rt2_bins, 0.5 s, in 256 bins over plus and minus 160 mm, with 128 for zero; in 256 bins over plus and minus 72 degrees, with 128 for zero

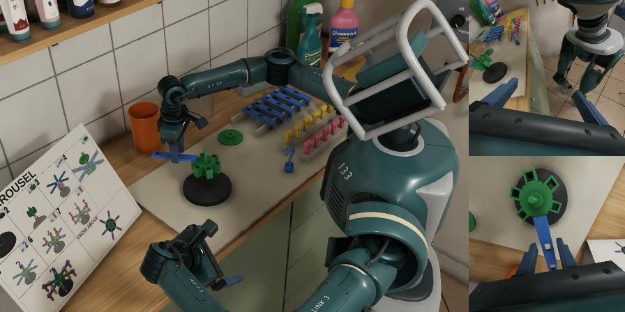R 575 -196 129, 0 -2 -100, 0 100 -2, 38. L 348 173 184, -37 -71 -59, -65 66 -38, 110. Base. Camera 138 927 1091, 19 -75 -63, -97 -24 0

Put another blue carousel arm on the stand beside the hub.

0 100 69 162 128 128 117 167 128 128 128 128 128 128 0 128 128 128
